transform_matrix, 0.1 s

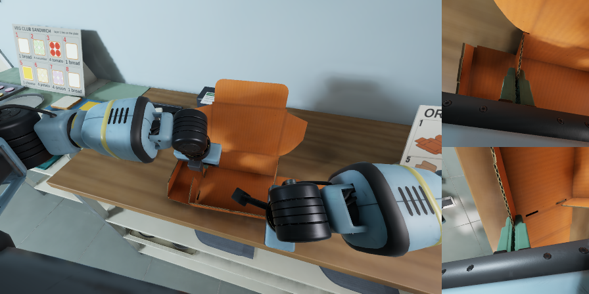R 388 -64 49, 37 1 -93, 93 1 37, 2. L 514 140 56, 37 3 -93, 1 -100 -3, 3. Base. Camera 175 17 492, 69 14 -71, 20 -98 0
right matrix: -0.009 0.931 0.366 0.388 1.000 0.007 0.006 -0.064 0.003 0.366 -0.931 0.049; gripper: 0.002
left matrix: 0.931 0.010 0.365 0.514 -0.001 -1.000 0.029 0.140 0.365 -0.027 -0.931 0.056; gripper: 0.003
base: 0.000 0.000 0.000

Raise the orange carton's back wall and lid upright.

right matrix: 0.004 0.927 0.374 0.390 1.000 -0.003 -0.002 -0.063 -0.001 0.374 -0.927 0.049; gripper: 0.000
left matrix: 0.921 0.002 0.389 0.503 -0.011 -0.999 0.031 0.137 0.389 -0.032 -0.921 0.044; gripper: 0.006
base: 0.000 0.000 -0.001
